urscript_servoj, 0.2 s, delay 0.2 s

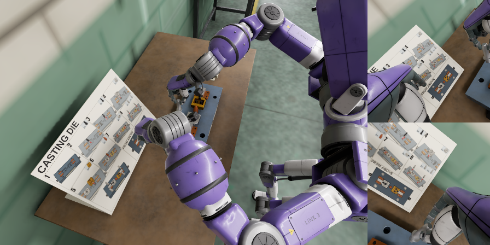R joints 142 21 -105 91 73 -73 78, 611 -19 143, 0 0 -100, 100 -6 0, 4, tips 16 33 124, 17 58 126, 7 45 63, -10 43 56. L joints 129 50 -78 90 84 -72 17, 612 202 193, 0 1 -100, -91 41 0, 71, tips 15 12 123, 15 -105 124, 6 -44 74, -10 -40 66. Torso joints 352. Base. Camera 409 494 792, 19 -54 -82, -95 -31 -2
servoj([2.4851, 0.3639, -1.8280, 1.5816, 1.2750, -1.2669, 1.3540]) # right
rq_move(245) # right
set_thumb([0.016, 0.033, 0.124]) # right
set_index([0.017, 0.058, 0.126]) # right
set_middle([0.007, 0.045, 0.063]) # right
set_ring([-0.010, 0.043, 0.056]) # right
servoj([2.2512, 0.8809, -1.3569, 1.5753, 1.4699, -1.2639, 0.2895]) # left
rq_move(65) # left
set_thumb([0.015, 0.012, 0.123]) # left
set_index([0.015, -0.105, 0.124]) # left
set_middle([0.006, -0.044, 0.074]) # left
set_ring([-0.010, -0.040, 0.066]) # left
set_torso([0.352])
set_base([0.000, 0.000, 0.0000])

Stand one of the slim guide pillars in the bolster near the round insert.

servoj([2.4301, 0.2140, -1.8195, 1.4849, 1.2451, -1.2428, 1.3750]) # right
rq_move(255) # right
set_thumb([0.018, 0.046, 0.119]) # right
set_index([0.018, 0.044, 0.121]) # right
servoj([2.2508, 0.8809, -1.3570, 1.5765, 1.4695, -1.2632, 0.2908]) # left
set_index([0.015, -0.106, 0.124]) # left
set_middle([0.006, -0.043, 0.074]) # left
set_ring([-0.010, -0.041, 0.066]) # left
